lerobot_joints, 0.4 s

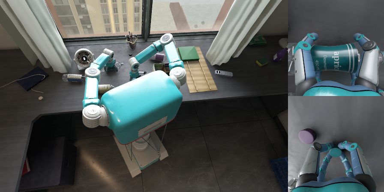R joints 85 44 -99 112 80 -64 -16, 383 -143 774, 0 -1 -100, -22 98 -1, 24, tips 0 -18 123, 17 0 122, 0 20 123, -20 0 123. L joints 86 3 -88 34 -92 64 -8, 596 -15 785, 21 -5 -98, 51 -85 15, 112, tips 0 62 123, 63 0 123, 0 -63 124, -63 0 123. Torso joints 395. Base. Camera -357 232 1930, 42 -27 -87, -49 -87 4
{"right_j1.pos": 84.6, "right_j2.pos": 43.7, "right_j3.pos": -99.1, "right_j4.pos": 111.6, "right_j5.pos": 79.6, "right_j6.pos": -64.3, "right_j7.pos": -15.5, "right_grip.pos": 19, "right_thumb_x.pos": 0.0, "right_thumb_y.pos": -17.5, "right_thumb_z.pos": 122.7, "right_index_x.pos": 16.5, "right_index_y.pos": 0.0, "right_index_z.pos": 122.4, "right_middle_x.pos": 0.0, "right_middle_y.pos": 19.5, "right_middle_z.pos": 122.7, "right_ring_x.pos": -20.5, "right_ring_y.pos": 0.0, "right_ring_z.pos": 123.1, "left_j1.pos": 86.3, "left_j2.pos": 2.8, "left_j3.pos": -87.7, "left_j4.pos": 34.3, "left_j5.pos": -92.5, "left_j6.pos": 64.4, "left_j7.pos": -8.2, "left_grip.pos": 89, "left_thumb_x.pos": 0.0, "left_thumb_y.pos": 61.7, "left_thumb_z.pos": 123.0, "left_index_x.pos": 62.8, "left_index_y.pos": 0.0, "left_index_z.pos": 123.4, "left_middle_x.pos": 0.0, "left_middle_y.pos": -63.3, "left_middle_z.pos": 123.6, "left_ring_x.pos": -62.7, "left_ring_y.pos": 0.0, "left_ring_z.pos": 123.2, "t1.pos": 395.4, "forward.pos": 0.0, "left.pos": 0.0, "turn_left.pos": 0.0}

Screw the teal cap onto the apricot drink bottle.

{"right_j1.pos": 84.6, "right_j2.pos": 43.7, "right_j3.pos": -99.1, "right_j4.pos": 111.6, "right_j5.pos": 79.6, "right_j6.pos": -64.3, "right_j7.pos": -15.5, "right_grip.pos": 7, "right_thumb_x.pos": 0.0, "right_thumb_y.pos": 5.4, "right_thumb_z.pos": 108.6, "right_index_x.pos": -14.3, "right_index_y.pos": 0.0, "right_index_z.pos": 100.6, "right_middle_x.pos": 0.0, "right_middle_y.pos": -12.7, "right_middle_z.pos": 100.6, "right_ring_x.pos": 12.4, "right_ring_y.pos": 0.0, "right_ring_z.pos": 100.5, "left_j1.pos": 86.3, "left_j2.pos": 1.4, "left_j3.pos": -87.8, "left_j4.pos": 31.7, "left_j5.pos": -92.3, "left_j6.pos": 64.8, "left_j7.pos": -8.6, "left_grip.pos": 81, "left_thumb_x.pos": 0.0, "left_thumb_y.pos": 58.5, "left_thumb_z.pos": 122.9, "left_index_x.pos": 57.4, "left_index_y.pos": 0.0, "left_index_z.pos": 123.4, "left_middle_x.pos": 0.0, "left_middle_y.pos": -57.8, "left_middle_z.pos": 123.6, "left_ring_x.pos": -54.7, "left_ring_y.pos": 0.0, "left_ring_z.pos": 123.2, "t1.pos": 395.4, "forward.pos": 0.0, "left.pos": 0.0, "turn_left.pos": 0.0}
